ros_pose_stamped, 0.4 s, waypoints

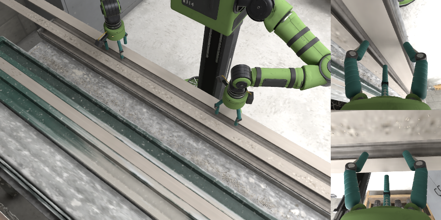R 304 -285 61, 1 0 -100, 50 -87 1, 85. L 304 279 61, 1 0 -100, -100 0 -1, 85. Camera 964 476 1123, -42 -32 -85, -60 80 -1
right_pose: {position: {x: 0.3045, y: -0.2849, z: 0.0607}, orientation: {x: 0.966, y: 0.259, z: 0.003, w: 0.003}}
right_gripper: {position: 0.0849}
left_pose: {position: {x: 0.3043, y: 0.2793, z: 0.0613}, orientation: {x: -0.707, y: 0.707, z: -0.003, w: 0.002}}
left_gripper: {position: 0.0848}

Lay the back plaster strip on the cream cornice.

right_pose: {position: {x: 0.3536, y: -0.3012, z: 0.1043}, orientation: {x: 0.959, y: 0.256, z: 0.100, w: 0.065}}
right_gripper: {position: 0.1020}
left_pose: {position: {x: 0.3544, y: 0.2937, z: 0.1050}, orientation: {x: -0.702, y: 0.703, z: -0.057, w: 0.102}}
left_gripper: {position: 0.1020}
